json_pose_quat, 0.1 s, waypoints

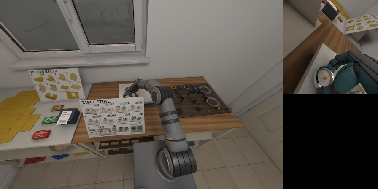R 566 217 73, -1 -5 -100, 22 97 -5, 45, tips 13 6 104, 20 64 105, 6 63 106. Base. Head -6 49. Camera 18 151 753, 66 -7 -75, -10 -100 0
{"arm": {"position": [0.566, 0.217, 0.073], "rotation": [0.001, -0.112, -0.993, 0.024], "gripper": 0.045, "thumb": [0.013, 0.006, 0.104], "index": [0.020, 0.064, 0.105], "middle": [0.006, 0.063, 0.106]}, "base": [0.000, 0.000, 0.000], "head": [-0.099, 0.851]}

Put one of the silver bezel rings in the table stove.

{"arm": {"position": [0.565, 0.213, 0.073], "rotation": [0.002, -0.112, -0.994, 0.015], "gripper": 0.031, "thumb": [0.014, 0.018, 0.104], "index": [0.020, 0.058, 0.105], "middle": [0.006, 0.057, 0.104]}, "base": [0.000, 0.001, 0.001], "head": [-0.109, 0.840]}
